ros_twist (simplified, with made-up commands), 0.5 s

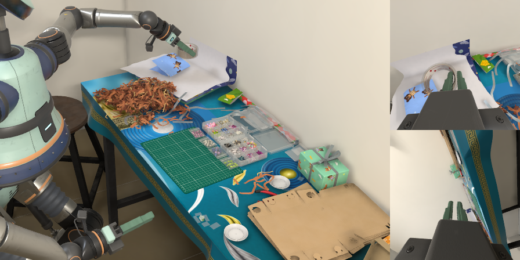R 512 -174 832, 59 81 1, -40 30 -87, 9. L 392 661 911, 60 46 -66, 61 -79 0, 10. Camera 868 -1152 1808, -20 81 -56, 96 26 4

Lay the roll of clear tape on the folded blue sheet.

right_twist: {linear: {x: 0.000, y: 0.000, z: 0.000}, angular: {x: 0.00, y: 0.00, z: 0.00}}
right_gripper: {position: 0.010}
left_twist: {linear: {x: -0.152, y: 0.083, z: -0.059}, angular: {x: 0.00, y: 0.00, z: 0.07}}
left_gripper: {position: 0.007}
